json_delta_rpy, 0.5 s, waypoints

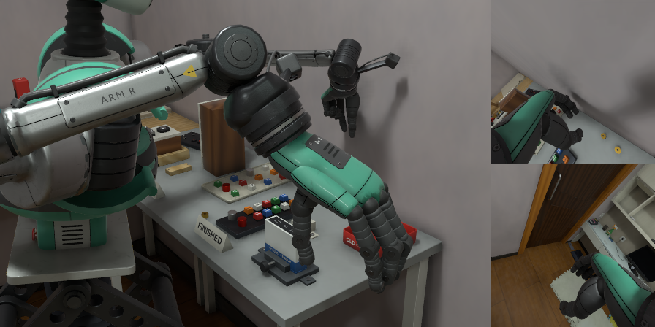R 261 -479 343, 1 -1 -100, 77 -63 1, 60, tips 15 9 124, 21 84 125, 4 84 125, -12 85 122, -27 87 109. L 611 230 207, 13 -3 -99, -21 -98 0, 28, tips 15 -25 124, 24 -69 125, 6 -68 125, -10 -40 66, -21 -39 59. Base. Camera 50 -907 645, 24 89 -39, 96 -27 -3

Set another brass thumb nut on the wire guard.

{"right": {"position": {"x": -0.1, "y": 0.5, "z": 0.1}, "grip": 0.63, "thumb": {"thumb_x": 0.0, "thumb_y": -0.6, "thumb_z": 0.2}, "index": {"index_x": 0.0, "index_y": 0.4, "index_z": 0.1}, "middle": {"middle_x": 0.0, "middle_y": 0.2, "middle_z": 0.0}, "ring": {"ring_x": 0.0, "ring_y": -0.2, "ring_z": 0.0}, "little": {"little_x": 0.0, "little_y": 0.1, "little_z": 0.0}}, "left": {"position": {"x": 10.5, "y": -14.5, "z": -160.4}, "rotation": {"roll": 0.0, "pitch": -0.6, "yaw": -1.7}, "thumb": {"thumb_x": 0.1, "thumb_y": 0.1, "thumb_z": 0.0}, "index": {"index_x": 0.0, "index_y": -0.1, "index_z": 0.0}, "middle": {"middle_x": 0.0, "middle_y": -0.1, "middle_z": 0.0}, "ring": {"ring_x": -0.1, "ring_y": -0.2, "ring_z": -0.7}, "little": {"little_x": 0.7, "little_y": -0.1, "little_z": -0.6}}, "base": {"forward": 0.0, "left": -0.2, "turn_left": 0.0}}
